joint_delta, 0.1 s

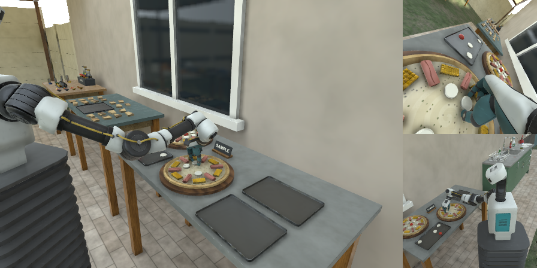R joints 39 43 56 69 -89 -83, 507 -510 39, 11 -6 -99, 50 87 0, 21, tips 14 21 125, 15 70 126, 7 44 68, -10 41 60, -22 40 55. Torso joints 396. Base. Camera -453 -925 585, 87 35 -36, 37 -93 0

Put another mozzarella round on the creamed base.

R494509534509489529511t501493500i500509500m500499502r500499502l501499501 B500500500
